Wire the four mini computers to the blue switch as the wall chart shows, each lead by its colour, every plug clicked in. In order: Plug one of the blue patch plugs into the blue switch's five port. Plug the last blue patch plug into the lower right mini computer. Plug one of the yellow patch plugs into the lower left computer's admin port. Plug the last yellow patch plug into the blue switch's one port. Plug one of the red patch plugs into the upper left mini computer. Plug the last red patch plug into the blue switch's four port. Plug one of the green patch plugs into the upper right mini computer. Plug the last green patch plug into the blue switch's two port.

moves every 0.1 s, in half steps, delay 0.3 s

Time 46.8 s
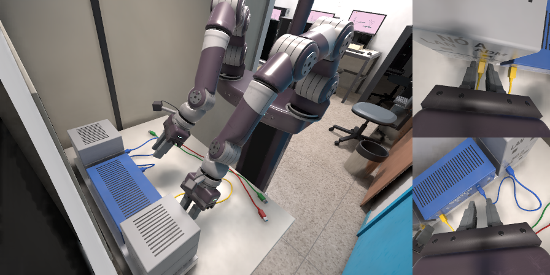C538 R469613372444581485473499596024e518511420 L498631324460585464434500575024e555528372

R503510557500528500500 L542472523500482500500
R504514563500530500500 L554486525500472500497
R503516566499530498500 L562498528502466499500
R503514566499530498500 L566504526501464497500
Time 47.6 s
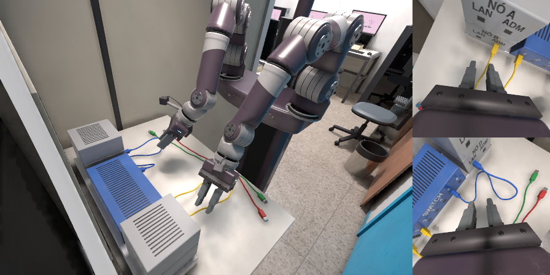C538 R471617390443582502504500600026e518511423 L514624331470585456417500556026e564519381

R506514567501530497500 L568506530501462497500
R504514563502530499500e496502505 L568504530501462497500e500486509
R505516565500532500500e489508506 L570504529502460499500e500488509
R506516562499530498500e487504505 L567504528502462499500
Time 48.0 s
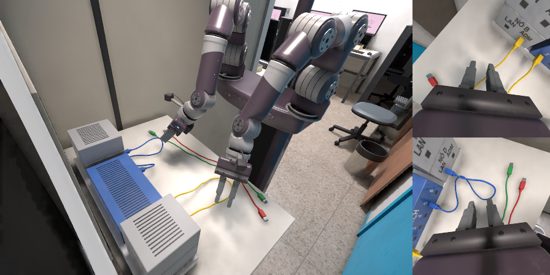C538 R472621404446582516528500596026e517511424 L528625337484585449405500531026e568518387

R507514564501530497500 L568504530501462497500
R507512564502530499500 L569504531499462498500
R507512560500528500500 L568504530500464500500
R506510549500524500500 L556502525502468499500
